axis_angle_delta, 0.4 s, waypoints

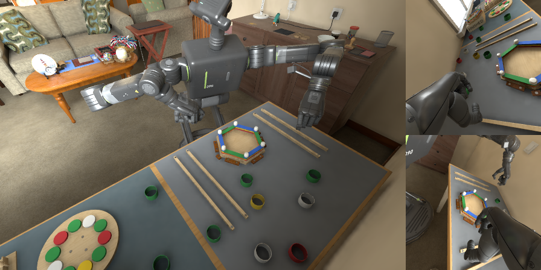R 366 -213 131, 0 0 -100, 27 96 0, 24, tips 16 20 107, 17 74 108, 6 44 74, -10 41 66, -21 39 60. L 525 175 133, 0 0 -100, -71 71 0, 17, tips 17 -25 107, 17 -70 108, 6 -44 74, -10 -40 66, -21 -39 60. Base. Camera 940 -333 637, -68 20 -70, 31 95 -3

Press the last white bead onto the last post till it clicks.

done
